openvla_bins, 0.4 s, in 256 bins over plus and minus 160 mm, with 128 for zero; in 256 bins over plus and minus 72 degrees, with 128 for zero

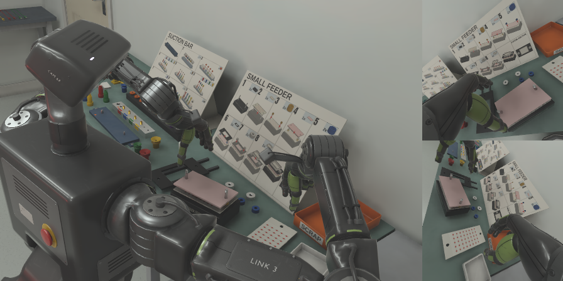R 185 135 976, -5 86 51, 1 -51 86, 35, tips 15 22 124, 24 71 125, 6 71 126, -10 40 66, -21 39 60. L -42 36 1126, 0 87 49, -66 37 -65, 96, tips 15 9 124, 21 -102 125, 4 -102 125, -12 -103 121, -28 -102 104. Base. Camera 1563, 5 -86 -50

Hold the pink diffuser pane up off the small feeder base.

148 150 92 127 149 141 93 128 128 128 128 128 128 128 128 128 128 128 128 128 128 128 152 156 119 128 123 125 255 128 128 128 128 128 128 128 128 128 128 128 128 128 128 128 128 128 128
